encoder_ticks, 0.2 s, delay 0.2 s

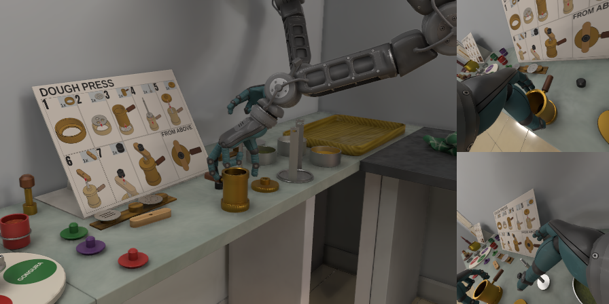R joints -54 45 -48 109 66 59 21, 88 -150 940, 56 70 -44, 78 -63 0, 96, tips 15 -12 123, 23 106 124, 6 106 125, -10 40 66. L joints -44 17 -26 117 -24 -38 35, 210 115 848, -3 -6 -100, -99 15 2, 75, tips 15 -2 124, 23 -92 126, 7 -92 126, -10 -40 66. Torso joints 557. Base. Camera 530 1165 1215, -27 -92 -28, -96 28 1
1434,2564,1506,3289,2796,2722,2291,96,15,-12,123,23,106,124,6,106,125,-10,40,66,1548,2245,1757,3384,1774,1618,2449,75,15,-2,124,23,-92,126,7,-92,126,-10,-40,66,557,0,0,2048

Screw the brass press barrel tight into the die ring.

1434,2565,1506,3290,2797,2722,2290,96,15,-12,123,23,106,124,6,106,125,-10,40,66,1580,2054,1695,3300,1384,1290,3000,75,15,-1,124,23,-91,126,7,-92,126,-10,-40,66,557,0,0,2048
